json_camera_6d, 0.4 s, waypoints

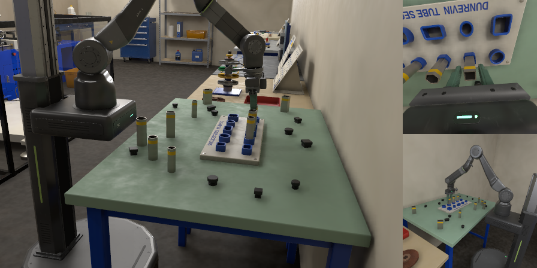R 188 -87 1298, 6 95 32, 20 -32 92, 41. Base. Camera 431, 3 -94 -33
{"arm": {"position": [0.188, -0.087, 1.298], "rotation": [-0.977, -0.006, 0.213, 0.204, -0.322, 0.924], "gripper": 0.041}, "base": [0.000, 0.000, 0.000]}

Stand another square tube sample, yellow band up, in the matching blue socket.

{"arm": {"position": [0.188, -0.103, 1.292], "rotation": [-0.977, -0.005, 0.214, 0.204, -0.320, 0.925], "gripper": 0.041}, "base": [0.000, 0.000, 0.000]}
